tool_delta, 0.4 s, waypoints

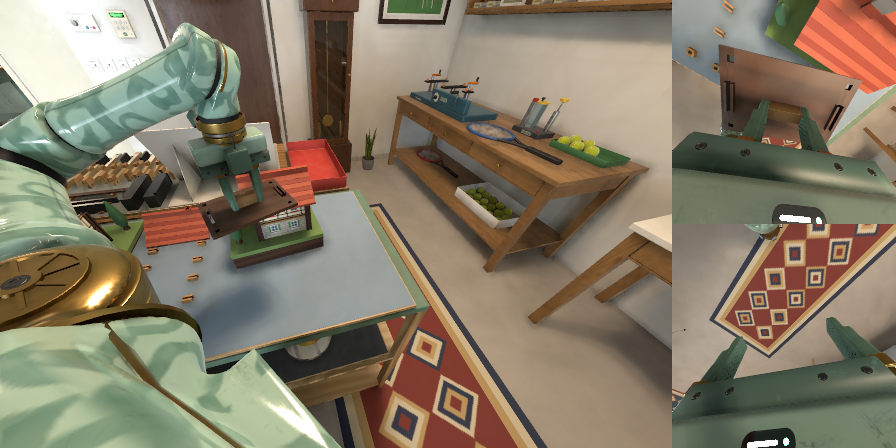R 492 294 -278, 1 100 0, 35 0 94, 110. L -171 257 356, 0 100 1, 80 -1 60, 39. Base. Head 39 42. Camera 538, 1 67 74, 100 -1 0

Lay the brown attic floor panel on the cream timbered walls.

R502500499500500500500 L502499500500500500462 B483542565
